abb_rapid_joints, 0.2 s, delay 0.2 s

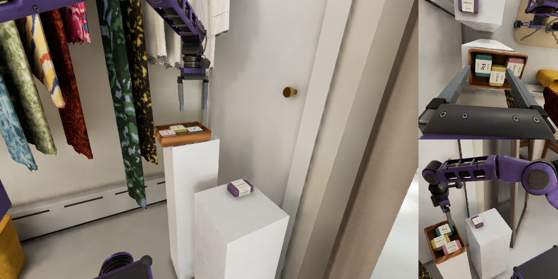R joints -27 59 28 50 -25 76 -42, 543 413 919, 0 -1 -100, -100 -1 0, 80. Torso joints 78. Camera 280 -227 1070, 43 82 -38, 89 -45 3
MoveAbsJ [-27.3,59.1,27.7,49.6,-24.8,76.0,-41.8], vmax, fine, tool0;
g_MoveTo 80.0;
Set_torso [78.3];

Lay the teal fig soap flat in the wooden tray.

MoveAbsJ [-24.6,51.3,28.7,59.5,-23.3,74.5,-40.4], vmax, fine, tool0;
